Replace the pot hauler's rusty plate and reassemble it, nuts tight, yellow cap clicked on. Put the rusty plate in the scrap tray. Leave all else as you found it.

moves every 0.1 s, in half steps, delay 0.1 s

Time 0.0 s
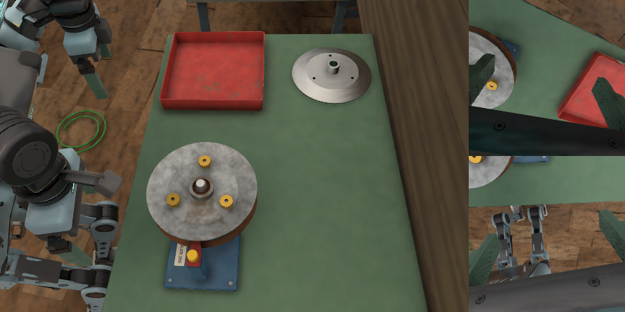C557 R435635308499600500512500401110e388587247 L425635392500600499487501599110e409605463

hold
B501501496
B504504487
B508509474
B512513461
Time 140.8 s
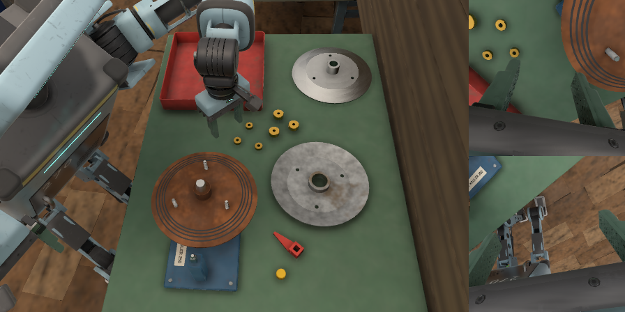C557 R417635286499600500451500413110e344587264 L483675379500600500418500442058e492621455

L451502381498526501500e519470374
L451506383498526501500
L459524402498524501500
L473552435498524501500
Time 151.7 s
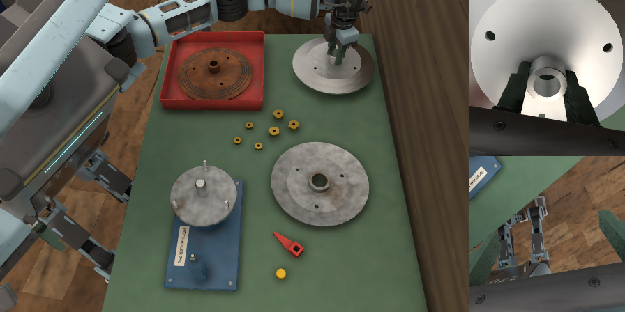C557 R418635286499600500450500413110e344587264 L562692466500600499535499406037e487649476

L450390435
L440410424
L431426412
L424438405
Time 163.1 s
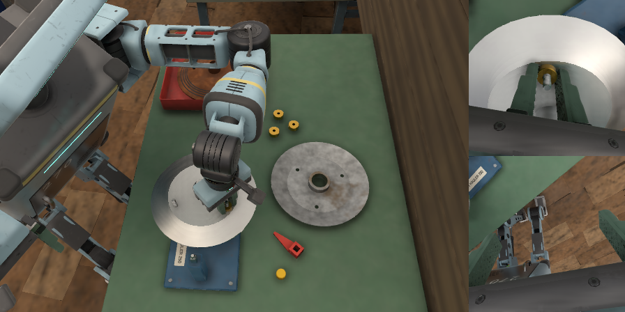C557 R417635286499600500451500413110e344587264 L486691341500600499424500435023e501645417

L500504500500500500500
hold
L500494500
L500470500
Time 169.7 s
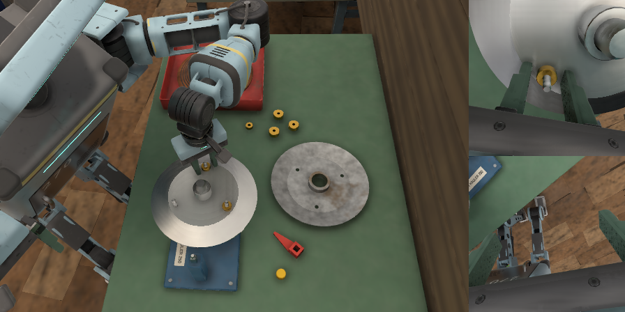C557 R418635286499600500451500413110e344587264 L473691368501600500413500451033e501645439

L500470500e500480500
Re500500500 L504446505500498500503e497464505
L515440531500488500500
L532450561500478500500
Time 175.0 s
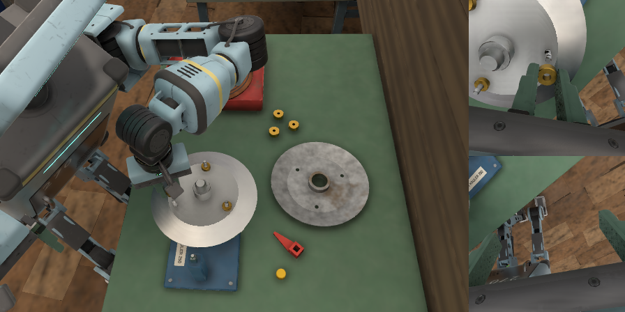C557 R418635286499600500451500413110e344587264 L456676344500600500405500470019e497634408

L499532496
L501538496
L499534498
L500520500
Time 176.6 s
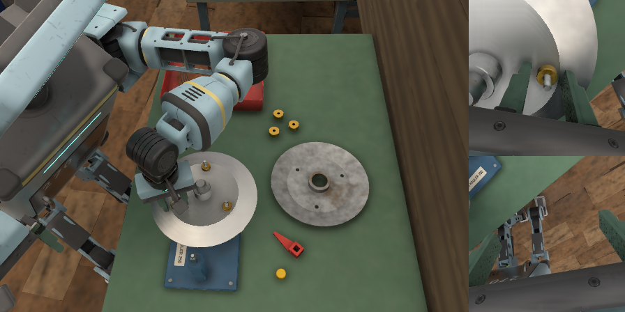C557 R418635286499600500450500413110e344587264 L456691343500600500405500470034e498642407

L506444498500498500508
L529434492500492500500
L558438483500486500500
L588458474500484500500
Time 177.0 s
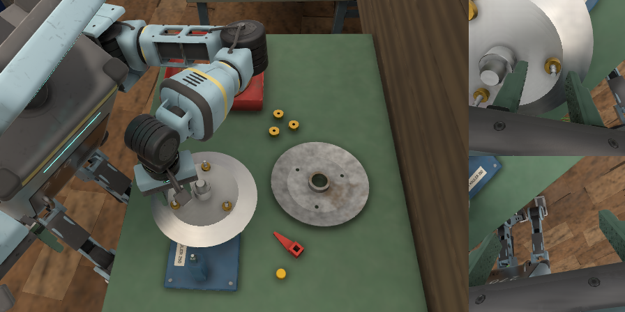C557 R417635286499600500450500413110e344587264 L463678342500600500406500465042e498636409

L609480468500484500500
L618494468500484500500e501498504
L618502468499484498500e498500494
L617512466499482498500e498504486
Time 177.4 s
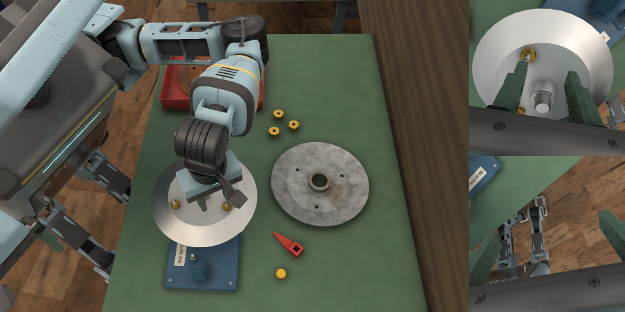C557 R418635286499600500451500413110e344587264 L487675335499600500411499454042e498635409

L617522466499482498500
L613536467499482498500
L604554470499480498500
L590574474499480498500
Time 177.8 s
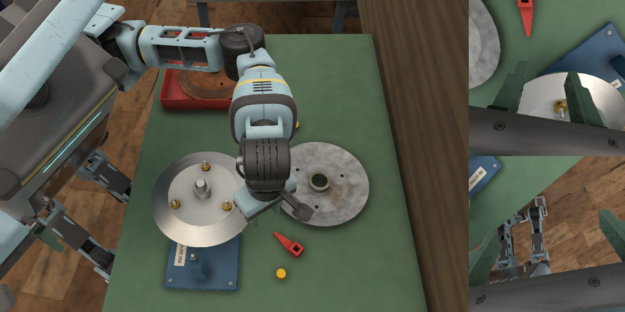C557 R418635286499600500450500413110e344587264 L511682328499600500419499441042e497639403

L577590478499480498500
L556606484499480498500
L534610488499482498500
L517598493499486498500
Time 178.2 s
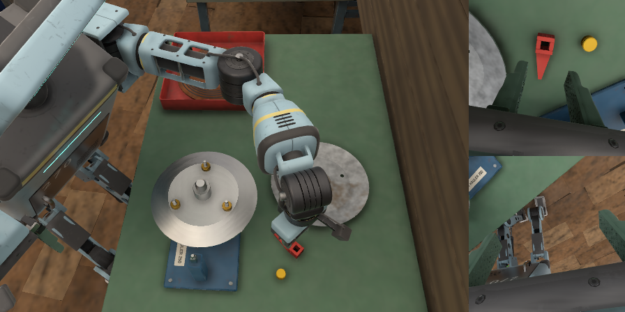C557 R418635286499600500451500413110e344587264 L524703325499600500428499430042e495650396

L507576496498490499500
L501540498
L500514500499498498500
hold
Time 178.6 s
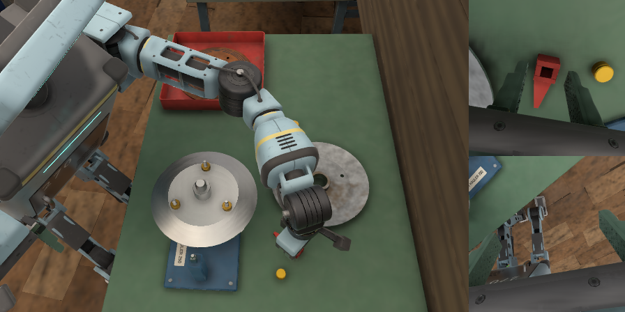C557 R418635286499600500451500413110e344587264 L525713325500600499432499427042e494655395

hold
L498520501
L498536501
L499528502
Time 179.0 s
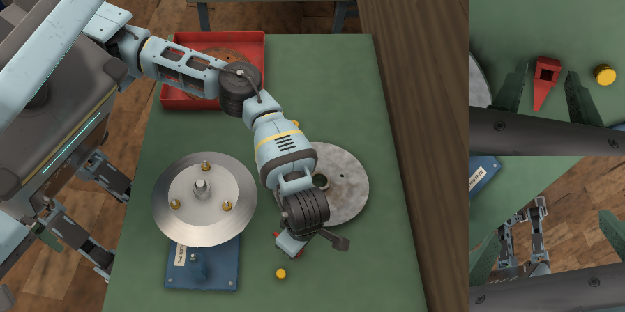C557 R417635286499600500450500413110e344587264 L525717325500600499432499427042e494657395

L500508500500500500460
L500500500500500500460
L500500500500500500464
L500500500
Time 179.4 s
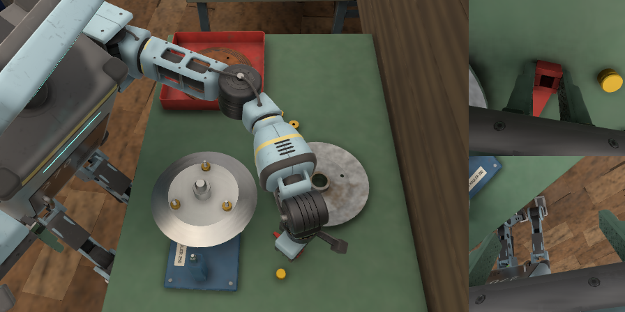C557 R417635286499600500450500413110e344587264 L525719325500600499432499427025e494657395

L500498500
L500486500
L500468500500502500500
L498436499500512500500
L496408499500524500500
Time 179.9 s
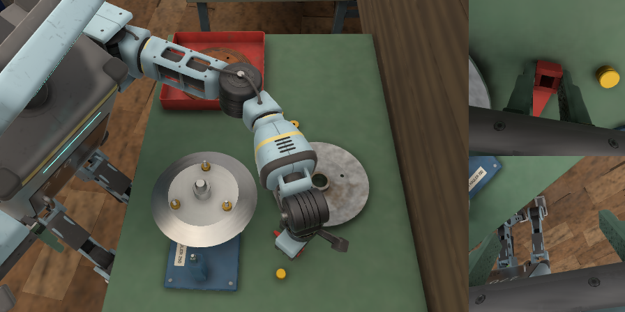C557 R418635286499600500451500413110e344587264 L525714325500600499431499428025e495654396

L489390497500532500500
L476386495500538500500
L458390491502540499500
L438402489502542501500
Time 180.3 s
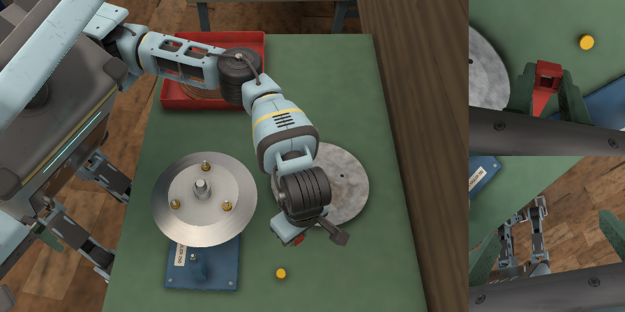C557 R418635286499600500450500413110e344587264 L521690324500600499415500448025e495642397

L416428483501542502500
L396454480500540500500
L386478479500536500500
L381492477501532502500
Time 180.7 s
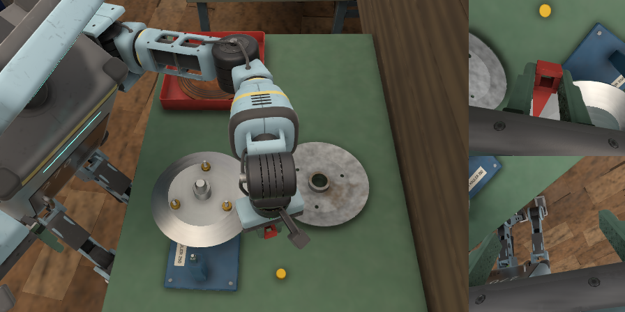C557 R418635286499600500450500413110e344587264 L501676320501600499403501476025e493636395

L381498477501532502500
L388500479501530502500e484492467
L405498482501524502500e481488470
L430498487500518500500e484492473
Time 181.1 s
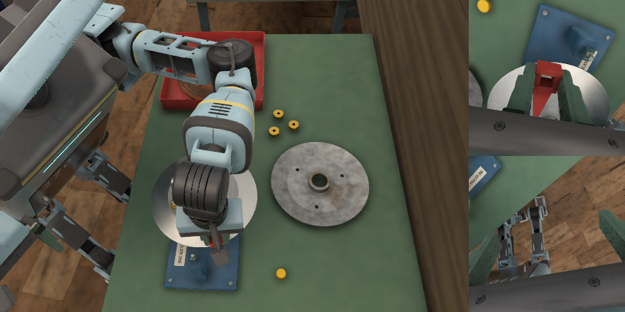C557 R417635286499600500450500413110e344587264 L474675315500600500400500501025e490634389

L462500492500510500500
hold
hold
hold
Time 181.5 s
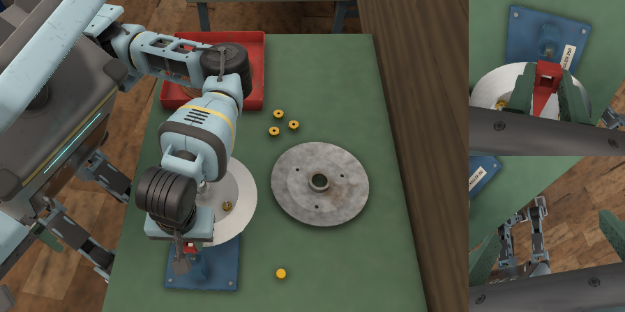C557 R418635286499600500451500413110e344587264 L469675314500600500400500505025e489634387

L498518492500502500500
L496534485
L497542488
L501536496
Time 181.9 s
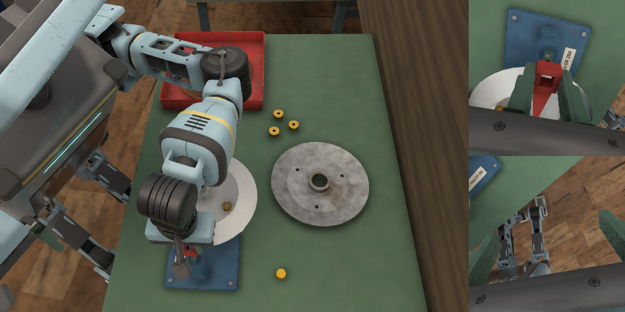C557 R417635286499600500450500413110e344587264 L469680312500600500400500506025e488637385

L502524499
L502512501
L501504502
L499502502
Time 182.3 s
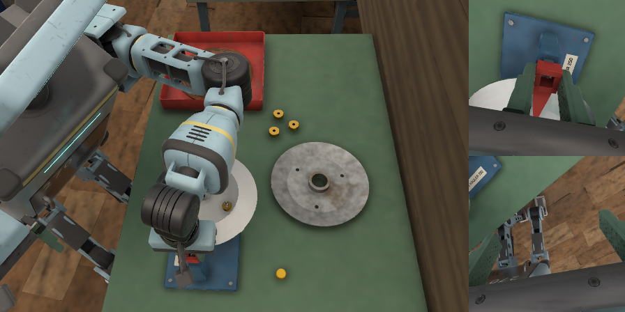C557 R418635286499600500451500413110e344587264 L469685312500600499400500506025e489639385

L496502501
L496504499
L499504498
L501502498
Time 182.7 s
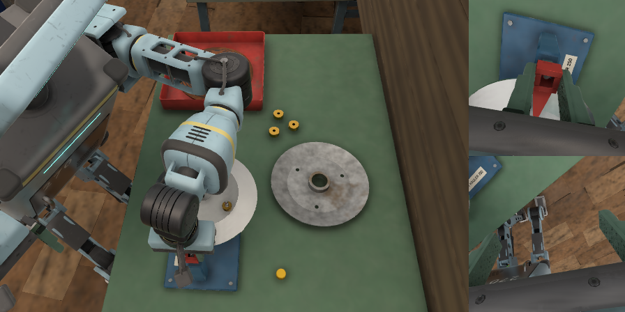C557 R418635286499600500451500413110e344587264 L469685311500600499400500506025e489639385

L502502499
L501502502
hold
hold
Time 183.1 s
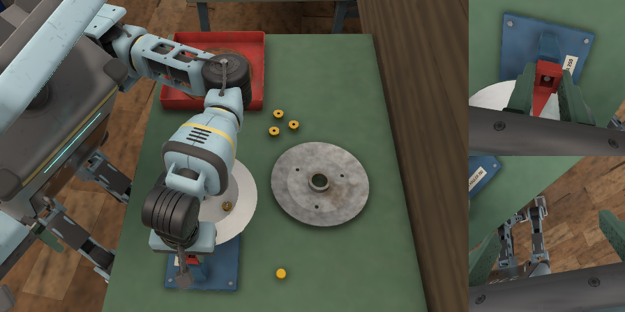C557 R418635286499600500450500413110e344587264 L469686311500600499400500506025e489640385

L500516500
L500530500
L500524500
L500508500500500500514
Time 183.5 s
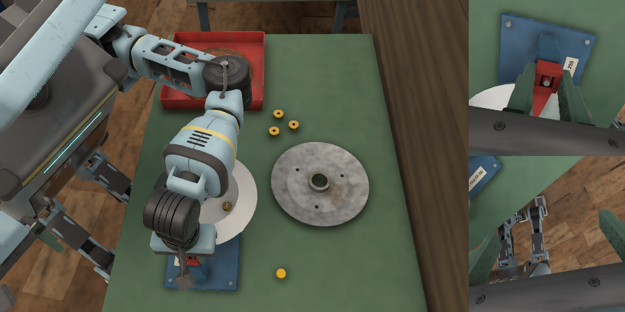C557 R418635286499600500450500413110e344587264 L469689311500600500400500506025e489642385

hold
hold
L500500500
L500494500
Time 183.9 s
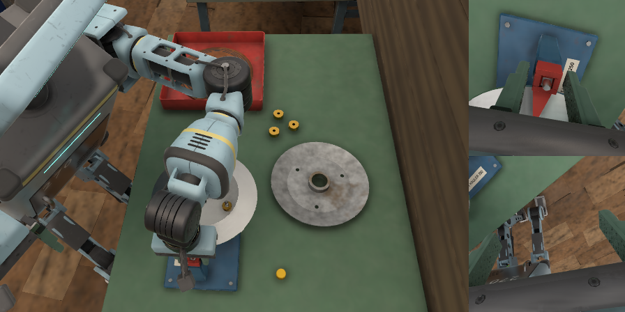C557 R418635286499600500451500413110e344587264 L469690311500600500400500506039e489642385

L500470500
L506446505500498500535
L532444524500490500500
L562456547500482500500
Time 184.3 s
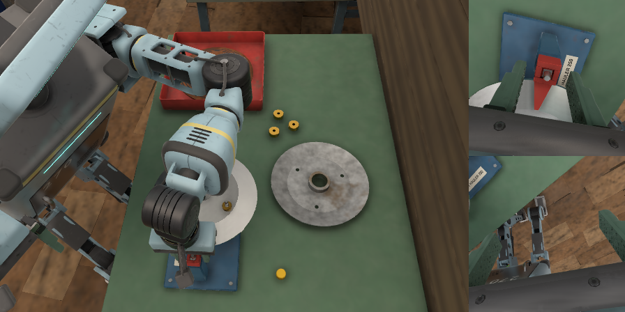C557 R417635286499600500450500413110e344587264 L472681313500600500400500503068e490638388

L586474565500478500500
L597490574500478500500
L600498577500478500500
L599500575500478500500
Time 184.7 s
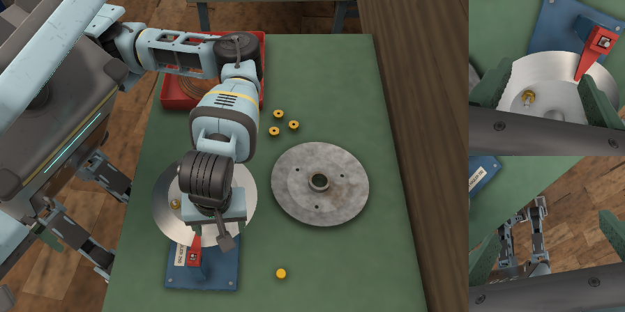C557 R418635286499600500451500413110e344588264 L489678327500600499401500489074e497637405

L599502575500478500500
L602506577502478499500
L602512577502476499500
L599518575500476500500
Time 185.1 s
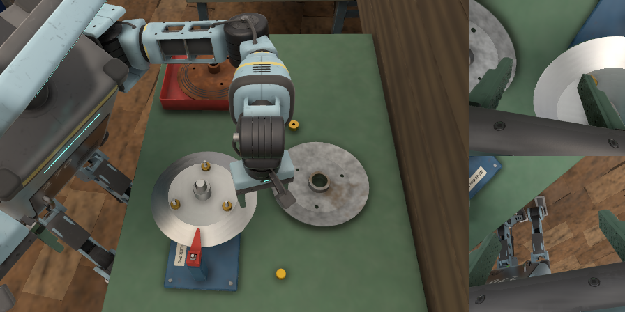C557 R418635286499600500450500413110e344587264 L510678344500600499404500472074e501639420

L597528574500474500500e506512555
L594540571500472500500e503514547
L586556567500472500500
L578574559500470500500
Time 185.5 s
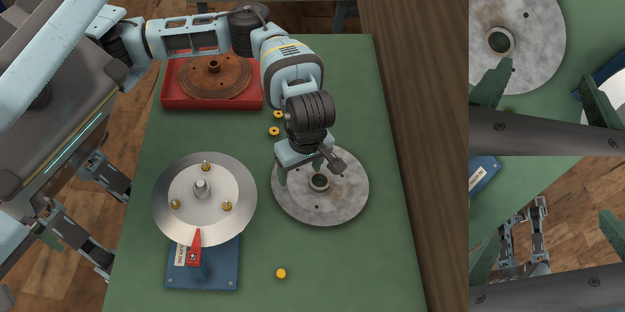C557 R417636286499600500450500413110e344588264 L531685360499600499412499453074e501643431

L562594547502470499500
L543602533499474498500
L525592520499480498500
L511572509499486498500
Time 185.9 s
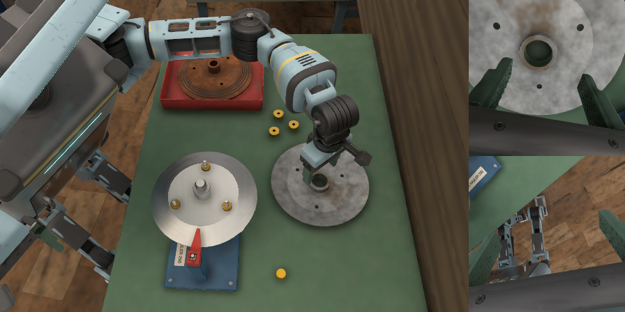C557 R418635286499600500451500413110e344588264 L543706369500600499423499436074e501653434

L502540501500492500500
hold
L499500498
hold
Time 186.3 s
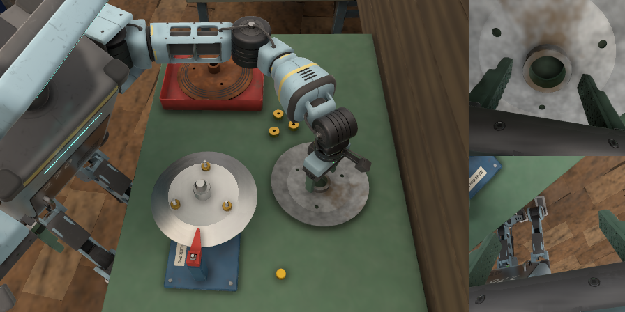C557 R417635286499600500451500413110e344588264 L544713370500600499427499432074e501655434

L498502499
L498516501
L499532502500502500500
L501526502
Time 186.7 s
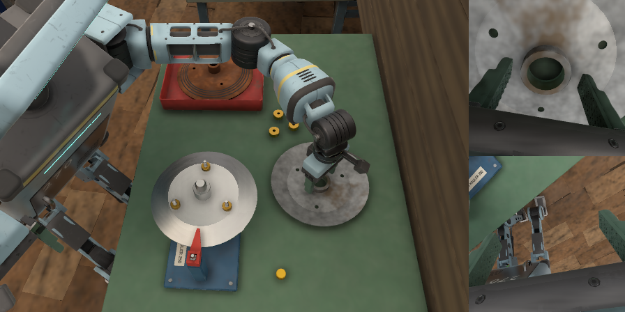C557 R417635286499600500450500413110e344588264 L543717370500600499426499432074e501657434

L500508500500500500460
L499498498499500498460
L499498498499500498460
L500500500500500500460
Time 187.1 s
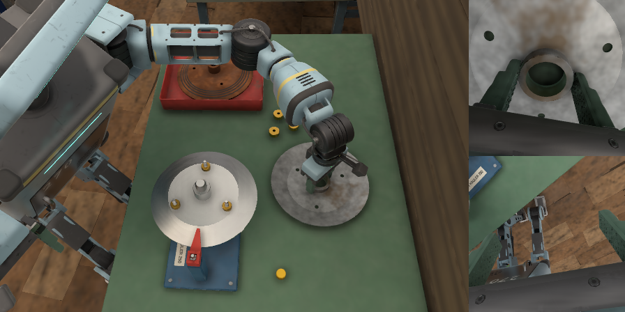C557 R418635286499600500451500413110e344588264 L544718370500600499426500433055e501657434

L500498500500500500490
L500486500500500500490
L500468500500502500490
L499426498500512500500
L496384495498520499500
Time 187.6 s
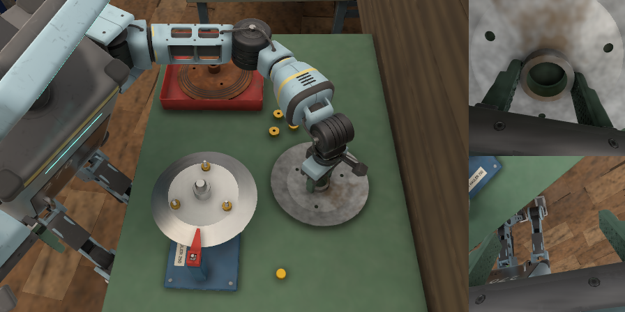C557 R418636286499600500450500413110e344588264 L544715370500600500425500434055e501655434

L486354494498528499500e500434506
L476354495500532500500e498434501
L459364489500534500500e496440501
L439384483500536500500e493450506
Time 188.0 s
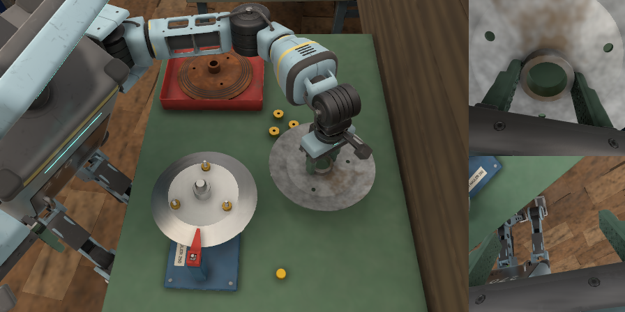C557 R418635286499600500450500413110e344588264 L538685369499600499411499455055e501642435

L412412476499536498500e495464506
L391436469498534499500e495472506
L378468469500532500500e498488501
L375482470501530502500e500494492
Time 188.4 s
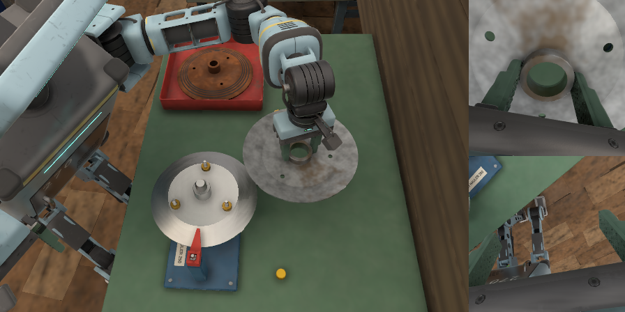C557 R418635286499600500450500413110e344587264 L520673363500600499403500477055e500637436

L372490469501528502500e499490484
L374490468500528500500e500492473
L374490468500530500500e500488463
L374494468501530502500e499488452
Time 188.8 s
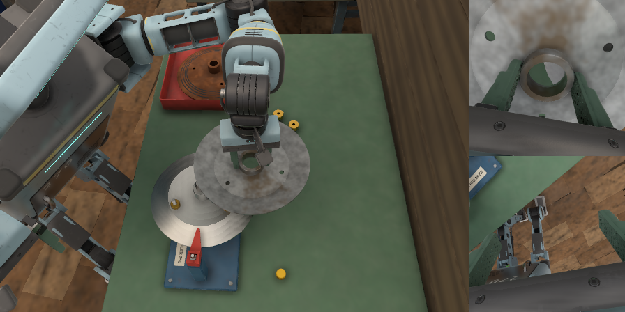C557 R418636286499600500450500413110e344587264 L493672357501600499400501499055e500636430

L390502472501528502500e497492447
L410510476500524500500e497496455
L448522486498512501500e498504473
L482532495499504502500
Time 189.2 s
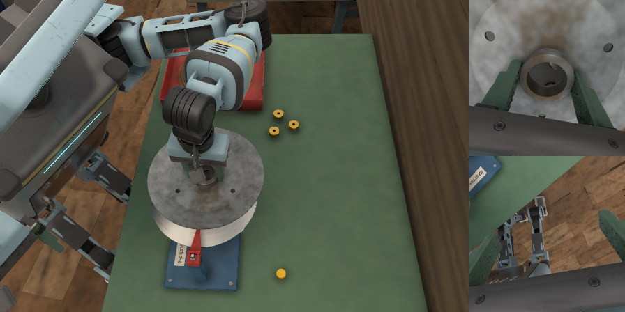C557 R418635286499600500450500413110e344587264 L472675351501600499402501518055e500635421

L500522500
hold
hold
hold
